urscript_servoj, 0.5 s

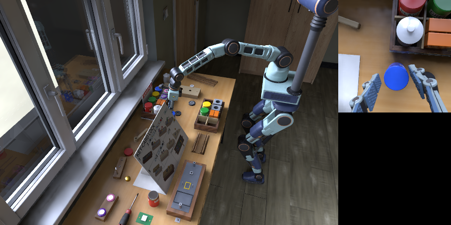R joints -25 68 19 47 -24 59 24, 647 378 106, 17 4 -99, 32 -95 1, 62. Torso joints 355. Base. Camera 214 1586 1214, 26 -71 -66, -95 -31 -3
servoj([-0.4390, 1.1816, 0.3375, 0.8249, -0.4259, 1.0240, 0.4173])
rq_move(141)
set_torso([0.355])
set_base([0.000, 0.000, 0.0000])

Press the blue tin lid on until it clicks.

servoj([-0.4321, 1.1820, 0.3423, 0.8281, -0.4215, 1.0194, 0.4118])
rq_move(193)
